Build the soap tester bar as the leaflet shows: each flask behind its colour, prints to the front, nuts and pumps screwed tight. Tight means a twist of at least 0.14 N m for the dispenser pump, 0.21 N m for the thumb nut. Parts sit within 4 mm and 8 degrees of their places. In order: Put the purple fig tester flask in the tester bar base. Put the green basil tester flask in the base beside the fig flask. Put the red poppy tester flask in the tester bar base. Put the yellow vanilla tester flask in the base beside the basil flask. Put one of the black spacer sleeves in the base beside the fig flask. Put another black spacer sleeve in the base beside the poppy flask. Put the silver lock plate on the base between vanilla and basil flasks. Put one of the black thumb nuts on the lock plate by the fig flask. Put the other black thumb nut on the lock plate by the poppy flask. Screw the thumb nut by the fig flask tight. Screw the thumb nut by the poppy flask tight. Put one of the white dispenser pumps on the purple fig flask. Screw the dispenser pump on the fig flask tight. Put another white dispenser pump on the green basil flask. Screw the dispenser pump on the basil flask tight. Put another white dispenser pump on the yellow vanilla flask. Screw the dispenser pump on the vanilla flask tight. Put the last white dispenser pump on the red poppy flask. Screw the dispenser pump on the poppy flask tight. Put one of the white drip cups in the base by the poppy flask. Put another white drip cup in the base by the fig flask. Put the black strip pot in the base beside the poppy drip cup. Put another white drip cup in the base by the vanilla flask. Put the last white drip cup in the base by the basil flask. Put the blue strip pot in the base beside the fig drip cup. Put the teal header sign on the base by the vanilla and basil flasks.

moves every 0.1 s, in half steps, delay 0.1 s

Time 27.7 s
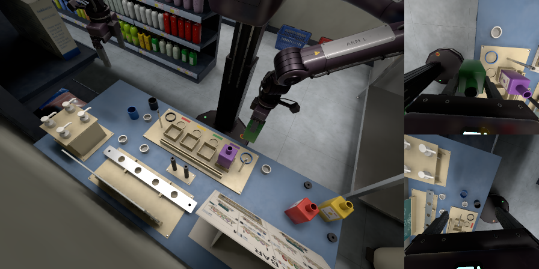C557 R427609405500600500519500598110e427514475 L560647358500600499446499416056e626545350

L382488480
L389488454
L399488439
L410490439499498502500
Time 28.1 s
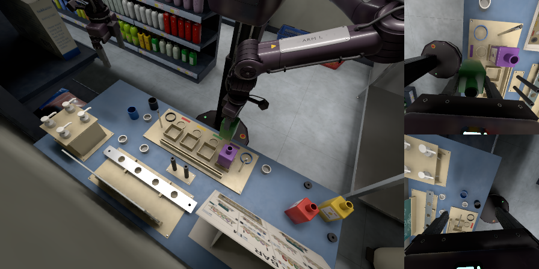C557 R427609405500600500519500598110e427514475 L535645355501600500447500416056e601545343

L427492447e425496501
L450498463e449496504
L471506478e465504504
L489520491
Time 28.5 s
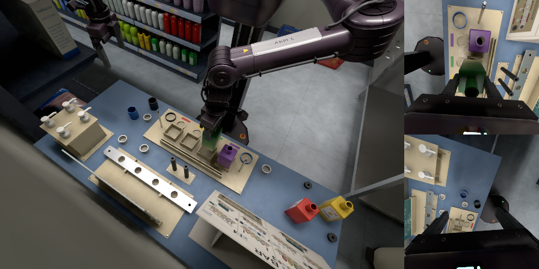C557 R427609405500600500519500598110e427514476 L518644343501600500447500415056e586545343

L501528498
L504526501
L504520501
L503510500
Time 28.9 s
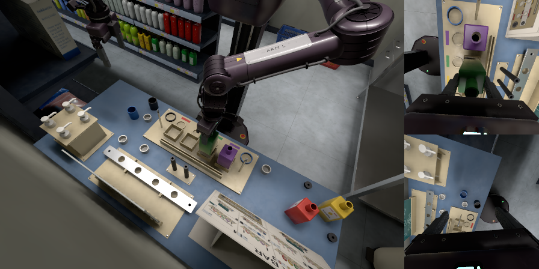C557 R427609405500600500519500598110e427514476 L516649342500600499447500415056e583548344

hold
L503498503
hold
hold
